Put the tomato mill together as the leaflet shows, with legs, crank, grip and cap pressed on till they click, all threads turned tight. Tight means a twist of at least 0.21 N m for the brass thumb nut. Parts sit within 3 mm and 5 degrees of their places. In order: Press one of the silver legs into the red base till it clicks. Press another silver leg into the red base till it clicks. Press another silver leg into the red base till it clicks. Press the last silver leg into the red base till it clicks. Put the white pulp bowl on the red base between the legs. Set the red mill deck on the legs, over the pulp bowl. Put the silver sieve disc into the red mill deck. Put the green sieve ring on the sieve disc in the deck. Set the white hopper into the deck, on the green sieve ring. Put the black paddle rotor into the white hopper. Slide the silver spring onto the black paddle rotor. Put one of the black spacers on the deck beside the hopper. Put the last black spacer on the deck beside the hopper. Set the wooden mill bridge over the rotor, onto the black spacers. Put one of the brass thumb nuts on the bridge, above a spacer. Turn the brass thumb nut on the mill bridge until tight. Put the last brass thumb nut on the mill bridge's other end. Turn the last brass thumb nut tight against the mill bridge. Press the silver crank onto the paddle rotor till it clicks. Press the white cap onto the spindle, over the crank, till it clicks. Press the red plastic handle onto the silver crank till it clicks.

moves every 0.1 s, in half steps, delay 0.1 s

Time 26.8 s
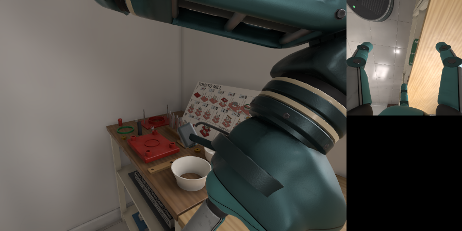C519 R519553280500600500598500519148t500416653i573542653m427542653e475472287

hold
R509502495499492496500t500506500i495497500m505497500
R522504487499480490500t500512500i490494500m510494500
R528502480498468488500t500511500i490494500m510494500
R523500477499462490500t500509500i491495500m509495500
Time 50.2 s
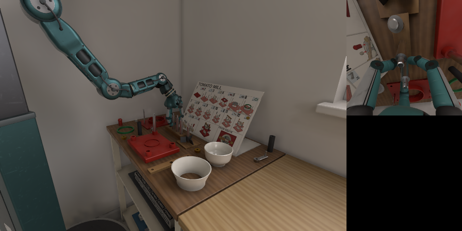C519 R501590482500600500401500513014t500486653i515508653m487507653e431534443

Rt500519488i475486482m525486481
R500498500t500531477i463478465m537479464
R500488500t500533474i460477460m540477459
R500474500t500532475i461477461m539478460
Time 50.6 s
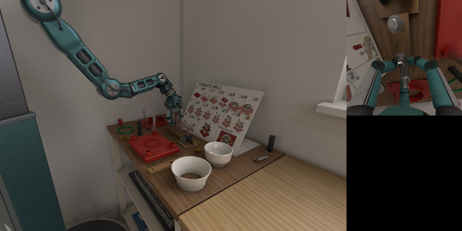C519 R501590482500600500401500513009t500489651i513507652m489506652e431534443

R500454500t500531477m539478461
R500438500t500531477
R497432496
R492438489
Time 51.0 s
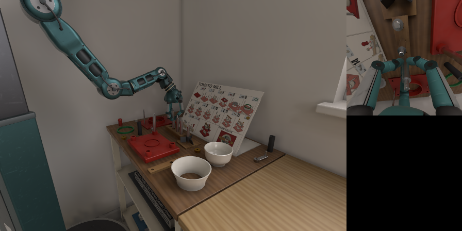C519 R500579482500600500401500513008t500490651i513507651m489506652e432534444

R482450474500502500500
R470464458500504500500
R457482439500506500500
R449496426500508502500
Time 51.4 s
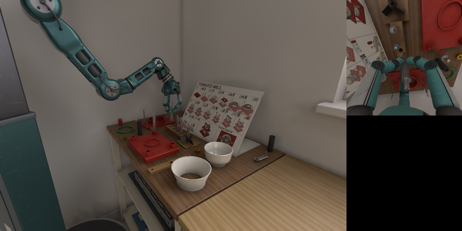C519 R496570475501600500401501515008t500490651i513507651m489506652e428537439

R454506420500508502500
R466510416500508500500
R486512415498508500500
R506514414498510502500
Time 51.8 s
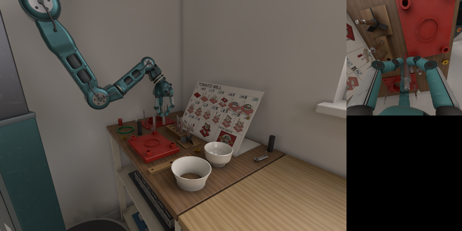C519 R488570460501600501402500520008t500490651i513507651m489506652e420542431

R528514413498510502500
R543516415500508500500
R549516420500506498500
R545516431498506500500
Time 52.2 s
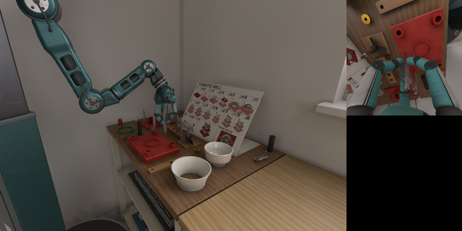C519 R493574439500600501404500527008t500490651i513507651m489506652e420543423

R530516453498504500500
R513518478
R503512494500502498500
hold
